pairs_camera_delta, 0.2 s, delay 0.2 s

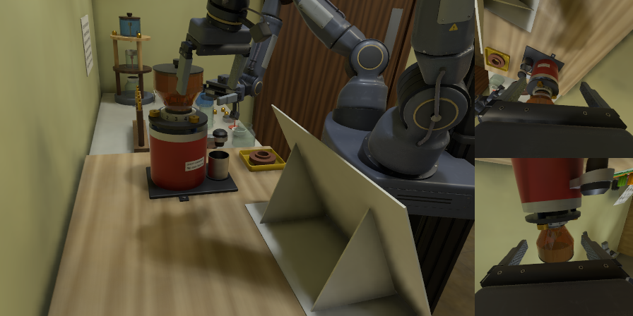R -93 -169 918, -58 31 -75, 81 30 -50, 110. L -56 -145 658, -27 74 61, -77 21 -60, 110. Base. Camera 470, 7 -90 -42

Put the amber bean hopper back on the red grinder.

R: position x=+26 y=-16 z=+32 rotation rx=-0.1 ry=-0.2 rz=+0.0 | L: position x=+0 y=+0 z=+0 | base forward=+0 left=+0 turn_left=+0.0
